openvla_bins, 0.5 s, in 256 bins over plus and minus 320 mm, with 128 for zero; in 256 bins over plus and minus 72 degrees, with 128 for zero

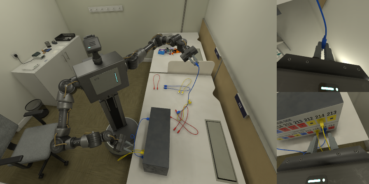R -56 406 934, 77 54 35, -19 71 -68, 34. L 392 -200 886, 27 79 -56, 72 -55 -43, 11. Base. Camera 1127, -9 -70 -71

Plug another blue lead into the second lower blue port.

128 128 128 128 128 128 78 130 92 102 113 125 150 0 128 128 128
